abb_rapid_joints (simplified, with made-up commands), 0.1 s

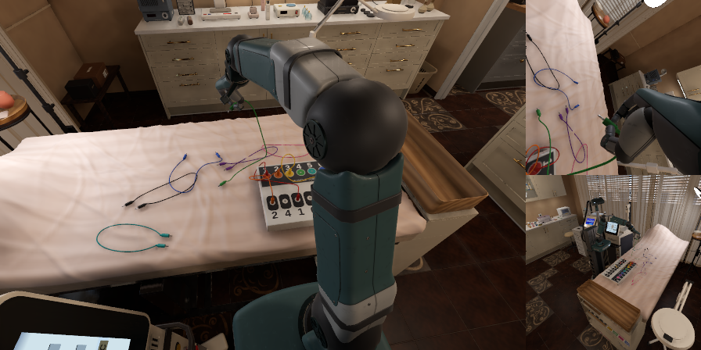R joints -10 16 89 35 -29, 657 104 393, 17 -26 -95, 84 54 0, 0, tips 20 35 106, 19 55 108, 7 45 62. Torso joints 620. Base. Head -12 49. Camera 16 157 798, 64 -14 -75, -21 -98 0
MoveAbsJ [-10.2,16.0,88.5,34.9,-28.6], v10, fine, tool0;
g_MoveTo 0.0;
Set_thumb [20.1,35.4,106.2];
Set_index [18.6,55.2,108.1];
Set_middle [6.7,45.3,62.3];
Set_torso [620.0];
Set_base [0.0,0.0,0.0];
Set_head [-12.3,48.9];

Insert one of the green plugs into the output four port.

MoveAbsJ [-7.5,15.7,96.9,25.0,-34.0], v400, fine, tool0;
Set_thumb [19.1,48.4,99.2];
Set_index [21.6,42.2,99.1];
Set_middle [6.7,45.3,61.3];
Set_base [-0.1,0.0,0.0];
